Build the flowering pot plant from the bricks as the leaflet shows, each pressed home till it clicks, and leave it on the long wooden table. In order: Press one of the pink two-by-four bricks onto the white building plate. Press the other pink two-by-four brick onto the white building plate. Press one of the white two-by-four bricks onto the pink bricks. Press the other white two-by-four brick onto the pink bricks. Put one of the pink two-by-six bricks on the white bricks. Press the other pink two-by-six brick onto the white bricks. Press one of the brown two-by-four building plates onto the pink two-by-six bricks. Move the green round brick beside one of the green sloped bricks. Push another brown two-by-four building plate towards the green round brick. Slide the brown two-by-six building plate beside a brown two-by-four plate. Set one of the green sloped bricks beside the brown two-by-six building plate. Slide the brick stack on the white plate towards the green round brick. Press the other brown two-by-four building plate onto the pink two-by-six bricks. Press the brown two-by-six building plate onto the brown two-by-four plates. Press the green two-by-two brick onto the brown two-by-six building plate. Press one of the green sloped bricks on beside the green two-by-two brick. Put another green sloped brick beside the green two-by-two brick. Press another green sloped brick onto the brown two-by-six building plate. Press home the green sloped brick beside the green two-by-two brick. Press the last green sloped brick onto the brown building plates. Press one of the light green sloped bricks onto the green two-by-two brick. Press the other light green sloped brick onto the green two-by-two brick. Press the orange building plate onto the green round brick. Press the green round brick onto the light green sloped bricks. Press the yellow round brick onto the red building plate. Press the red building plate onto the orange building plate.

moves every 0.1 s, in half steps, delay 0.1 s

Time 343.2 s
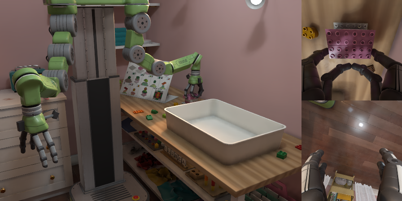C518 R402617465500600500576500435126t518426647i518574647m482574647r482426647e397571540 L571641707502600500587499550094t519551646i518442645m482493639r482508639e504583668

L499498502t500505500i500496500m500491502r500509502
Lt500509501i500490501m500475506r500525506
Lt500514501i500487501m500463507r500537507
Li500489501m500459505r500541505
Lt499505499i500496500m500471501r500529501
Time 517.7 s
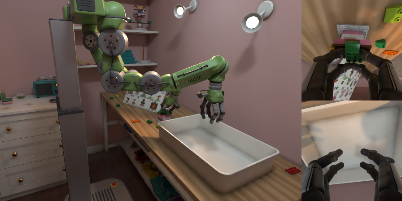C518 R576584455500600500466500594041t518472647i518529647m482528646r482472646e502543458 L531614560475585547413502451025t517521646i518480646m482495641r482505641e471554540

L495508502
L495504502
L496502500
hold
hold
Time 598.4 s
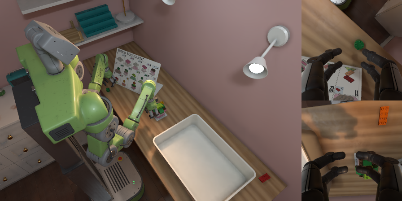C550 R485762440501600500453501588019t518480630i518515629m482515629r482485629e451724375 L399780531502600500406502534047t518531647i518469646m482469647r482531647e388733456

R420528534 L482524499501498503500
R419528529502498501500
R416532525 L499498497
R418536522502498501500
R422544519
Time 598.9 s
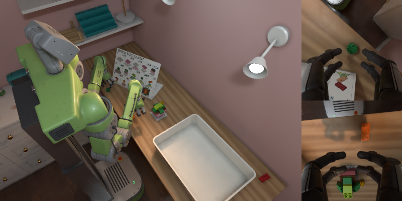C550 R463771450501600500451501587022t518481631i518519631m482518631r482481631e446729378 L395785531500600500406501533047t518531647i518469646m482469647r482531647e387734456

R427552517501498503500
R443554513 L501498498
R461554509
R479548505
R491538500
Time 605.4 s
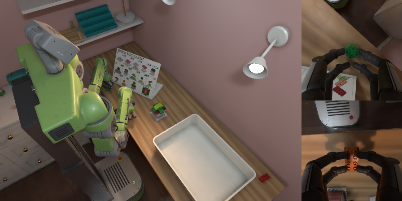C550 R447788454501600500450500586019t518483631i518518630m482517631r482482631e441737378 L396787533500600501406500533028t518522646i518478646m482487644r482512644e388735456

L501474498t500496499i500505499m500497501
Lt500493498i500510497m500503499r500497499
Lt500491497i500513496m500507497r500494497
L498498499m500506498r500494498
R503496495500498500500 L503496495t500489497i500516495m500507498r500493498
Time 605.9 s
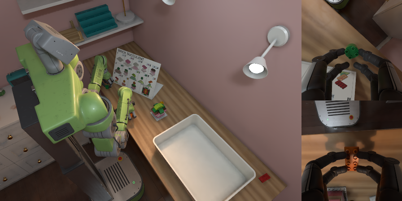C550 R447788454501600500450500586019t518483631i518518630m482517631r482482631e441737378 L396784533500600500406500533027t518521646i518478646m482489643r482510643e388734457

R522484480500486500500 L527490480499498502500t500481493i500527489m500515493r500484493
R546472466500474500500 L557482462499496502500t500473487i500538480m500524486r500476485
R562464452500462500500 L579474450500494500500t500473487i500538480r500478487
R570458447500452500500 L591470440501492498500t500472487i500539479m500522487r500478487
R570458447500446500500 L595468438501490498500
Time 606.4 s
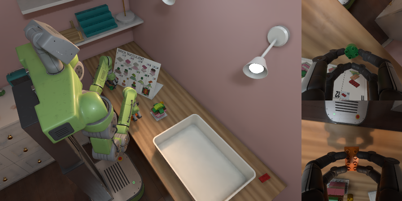C550 R458782446500600501432500573019t518483631i518518630m482517631r482482631e443736373 L409780525499600500404499530025t518520646i518479646m482494641r482505641e389734453

R567458447498444499500 L595470438498490499500
R566460449498442499500 L597470439498490499500
R565460451498440499500 L597472439499488497500
R565460451499438497500e504484493 L597472439499488497500e517484498
R566460449499438497500 L598470437497488496500
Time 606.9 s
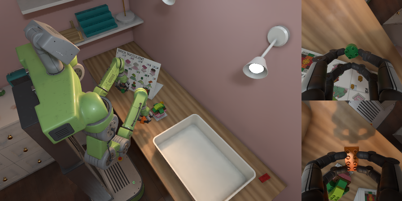C550 R476771433500600501404499528019t518483631i518518630m482517631r482482631e444730365 L435772508499600501402499520025t518520646i518479646m482494641r482504641e393734448

R566460449498440499500 L598468437497488496500
R564462448498440499500 L597470439499488497500
R567460447498442499500 L597470439498488499500
R569462448499446497500 L596470440498488499500
R570464447499450497500 L596468440499488497500
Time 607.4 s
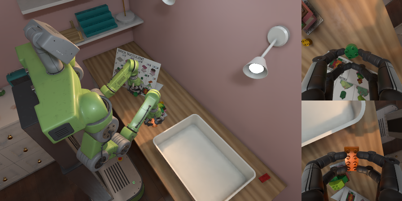C550 R494760419499600501403500474019t518483631i518518630m482517631r482482631e446723363 L461765492499600500400499509025t518520646i518479646m482494641r482504641e401729449

R570470447498454499500 L597470439499488497500
R556486455498468499500 L597470439499490497500
R539500469499482497500 L597472439499490497500
R520504484499492497500 L593478441499492497500
R506502494e499482497 L586486446499494497500
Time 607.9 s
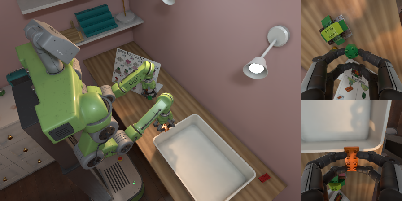C550 R509756408500600501416500446019t518483631i518518630m482517631r482482631e450716362 L490757474500600501400500498025t518520646i518479646m482494641r482504641e422723450

L565498460499494497500
L542508473
L518510487
L505502496
hold
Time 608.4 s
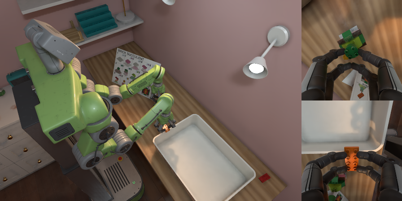C550 R509756408500600501416501446019t518483631i518518630m482517631r482482631e450714362 L500759467500600500400500495025t518520646i518479646m482494641r482504641e430723448

hold
hold
hold
L496500503
R496500500
hold
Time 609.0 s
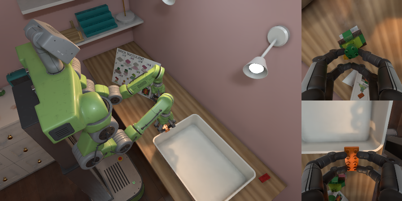C550 R509756408500600501416501446019t518483631i518518630m482517631r482482631e450714362 L500759467501600500400501495025t518520646i518479646m482494641r482504641e430723449

R497498501
hold
hold
L496512500
L496522500500498500500
L496524498
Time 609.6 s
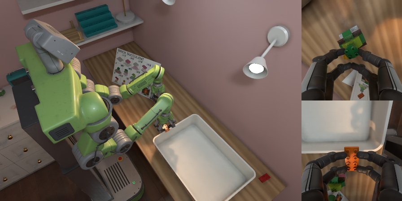C550 R509756408500600501416501446019t518483631i518518630m482517631r482482631e450714362 L500760468501600500400501496025t518520646i518479646m482494641r482504641e429724449

L498518499
L498512499
L497506501
hold
L498500499
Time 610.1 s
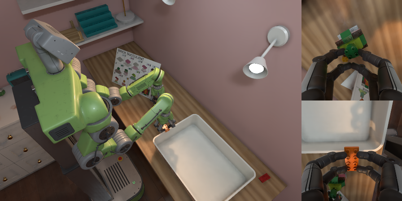C550 R509756408500600501416501446019t518483631i518518630m482517631r482482631e450714362 L500764468501600500400501495025t518520646i518479646m482494641r482504641e429727448

Rt500503499i500495499r500507496
hold
hold
hold
hold
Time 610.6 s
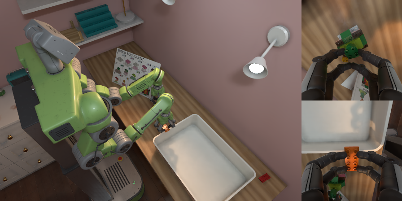C550 R509756408500600501416501446019t518483631i518518631m482518631r482482630e450714362 L500765467501600500400501495025t518520646i518479646m482494641r482504641e429727448

L498502499
hold
L497504501
L497504501
L498506499
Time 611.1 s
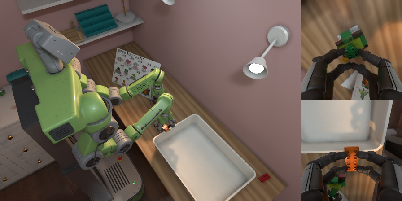C550 R509756408500600501416501446018t518483631i518518631m482518631r482482630e450714362 L500766468501600500400501495025t518520646i518479646m482494641r482504641e428727448

L498510499
L498514499
L498518499
L498520499
L496524498500500500500
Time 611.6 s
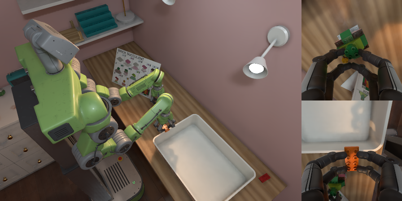C550 R508756408500600501416501446018t518483631i518518631m482518631r482482630e450714362 L500767468501600500400501495025t518520646i518479646m482494641r482504641e428728448

hold
Ri500495497r500506497
L496516498
L496508498
R500500500 L496502498
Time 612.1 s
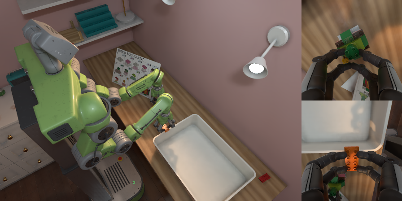C550 R508756408500600501416501446018t518483631i518518631m482518631r482482630e450714362 L500767468502600499400502495025t518520646i518480645m482494641r482504641e428728449

L496498498
L496498498
hold
hold
Lt500485494i500521492m500512494r500489494
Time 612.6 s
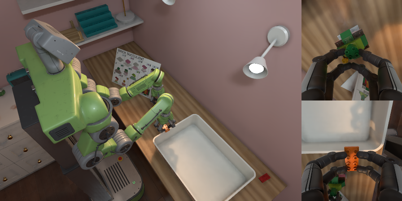C550 R509757408500600501416500446019t518483631i518518631m482518631r482482630e450714362 L500767468501600500400501495025t518520646i518480645m482494641r482504641e428728448

Lt500501500i500501500m500501500r500499500
Li500499500m500499500r500501500
Lt500501500i500499500m500499500r500501500
Lt500501500i500499500m500499500r500501500
L497498501t500502500i500498500m500498500r500502500
Lt500508500i500492500m500486502r500514502
Lt500506500i500492500m500484503r500517503
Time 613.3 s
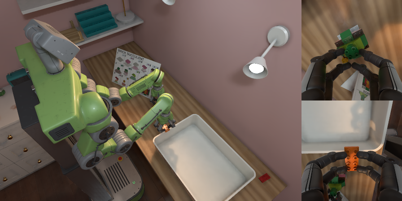C550 R509756408500600501416501446019t518483631i518518631m482518631r482482630e450714362 L500767468501600500400501495033t518524647i518476646m482491642r482508642e428728448

Lt500503500i500495501m500485504r500516504
Li500500501m500490503r500510503
Lr500506501
L498498499i500502500
Lr500502500
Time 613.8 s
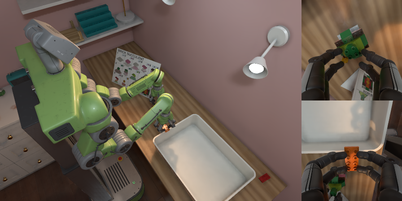C550 R509756408500600501416501446019t518483631i518518631m482518631r482482630e450714362 L500767468501600500400501495042t518529647i518471647m482473647r482527646e428728448

Rr500505498 Lm500499500
L498498499
hold
L498482499
L498454499
L501438514t500503500i500497500m500497500r500503500
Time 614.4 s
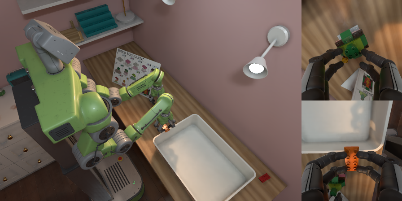C550 R509756408500600501416500446019t518483631i518518631m482517631r482482631e450714362 L500764467501600500400501495042t518529647i518471647m482472647r482528646e429726448

L509442543500498500500
L517470570500494500500m500497500r500503500
L522510587500492500500
L520550581499490502500
L516578563502490501500
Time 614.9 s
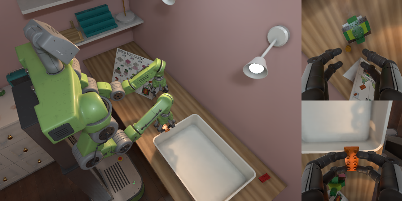C550 R508756408500600501416501446019t518483631i518518631m482517631r482482631e450714362 L503757480501600500400501491047t518532647i518469647m482469647r482531646e435720455

L508590541503492499500
L503592520501492498500
L500582509
L499564502502496496500
L500542500
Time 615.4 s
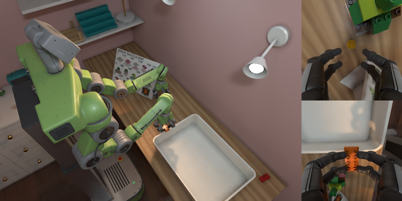C550 R508756408500600501416501446019t518483631i518518631m482517631r482482631e449714362 L506779491499600500401499484048t518532647i518468647m482469647r482531646e437723460

hold
L498504499
hold
hold
L497518496
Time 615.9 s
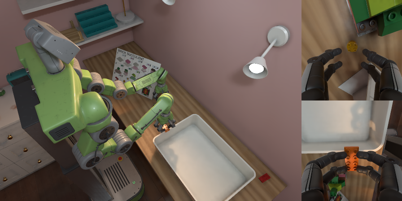C550 R509756408500600501416501446019t518483631i518518631m482517631r482482631e450714362 L506785491500600500401500483048t518532647i518468647m482469647r482531646e436724459

L497538496500498500500t500497500i500503500m500503500r500497500
L497538496t500492500i500509500m500508500r500492500
L498528499t500497500i500502500m500502500r500498500
Rt500503498i500494497 L498518499t500492498i500512497m500512497r500488497
L498510499t500498500i500502500m500502500r500498500
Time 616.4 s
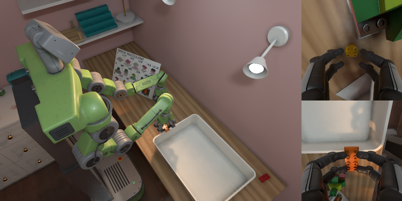C550 R509757408500600501416501446019t518483631i518518631m482517631r482482631e450714362 L506793491500600500402500482037t518527647i518474647m482473647r482527646e436724459

Lt500496500i500504500m500504500r500496500
Lt500501501i500499501m500500501r500500501
Lt500489497i500516495m500516495r500485495
L497500501t500479492i500530487m500529487r500471488
Lt500475488i500535482m500533483r500467483
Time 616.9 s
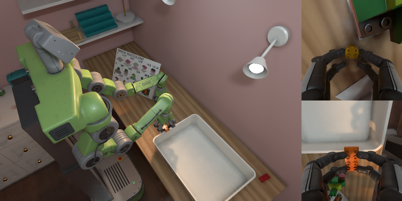C550 R509756408500600501416501446019t518483631i518517631m482517631r482482631e450714362 L506794491500600500402500482028t518523646i518479646m482481645r482519645e436724459

L498498499t500479491i500530486m500517492r500483492
Lt500481493i500527489m500510496r500490496
L498496499t500484494i500524491m500507498r500493498
L498492499t500486496i500520493m500504499r500496499
L498486499t500488496i500517494m500501500r500499500
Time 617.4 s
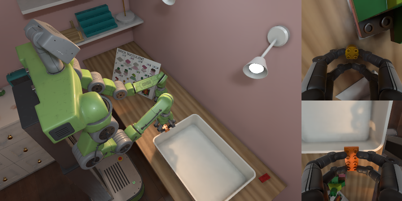C550 R509756408500600501416501446019t518483631i518517631m482517631r482482631e450714362 L506794491500600500402500482026t518521646i518480646m482495641r482506641e436724459

L498478499t500490497i500515496m500499501r500501501
L498470499t500492498i500511497m500496502r500504502
L498462499t500494498i500509498m500494502r500505502
L496462498t500495499i500507498m500493502r500506502
L498474499t500496499i500506499m500494502r500506502
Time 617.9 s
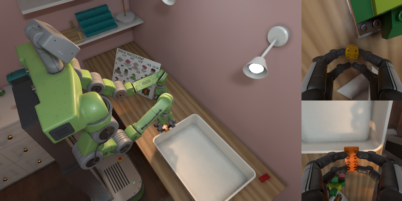C550 R509756408500600501416500446019t518483631i518517631m482517631r482482631e450714362 L506786491500600500402500482027t518522646i518479646m482490643r482511644e435724459

Li500506499m500495502r500505502
Lm500498501r500502501
Li500507498
R500498504 L496494500500502500500t500493498i500511497m500504499r500496499
R510498528 L480474499502512496500t500485494i500522491m500516493r500485493
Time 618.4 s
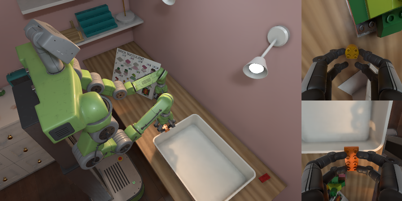C550 R509756408500600501416500446019t518483631i518517631m482517631r482482631e450714362 L506784491500600500402500482028t518522647i518478647m482485645r482515645e435724459

R522498557 L462454498504522493500t500475490i500534483m500527486r500473486
R529496586 L449440498507532490500t500472487i500538479m500527484r500473484
R525494605 L445434497510540490500t500471487i500539479m500522487r500478487
R510494612 L446432496512546491500
R492494612 L447434497514548491500
